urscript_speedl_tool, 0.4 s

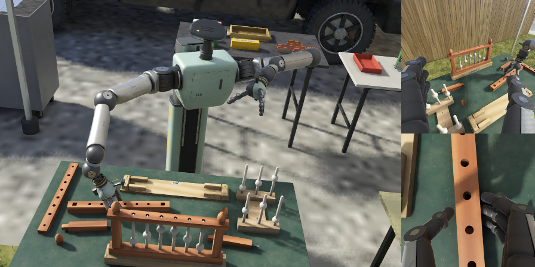R -244 1387 1373, 47 88 4, 9 0 -100, 44, tips 0 -33 144, 23 29 146, 0 29 146, -23 29 146. L 281 933 1570, -47 24 -85, -85 12 50, 126, tips 0 76 145, 23 -74 147, 0 -74 147, -23 -74 147. Base. Camera 2199, 5 57 82, 100 -9 0

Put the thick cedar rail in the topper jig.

speedl(in_tool([-0.001, 0.002, 0.004, 0.00, 0.00, 0.00]), a=5) # right
rq_move(184) # right
set_thumb([0.000, 0.022, -0.001]) # right
set_index([0.000, -0.020, 0.000]) # right
set_middle([0.000, -0.020, 0.000]) # right
set_ring([0.000, -0.020, 0.000]) # right
speedl(in_tool([0.000, 0.000, 0.000, 0.00, 0.00, 0.00]), a=5) # left
rq_move(0) # left
set_thumb([0.000, 0.000, 0.000]) # left
set_index([0.000, 0.000, 0.000]) # left
set_middle([0.000, 0.000, 0.000]) # left
set_ring([0.000, 0.000, 0.000]) # left
set_base([0.000, 0.000, 0.000])
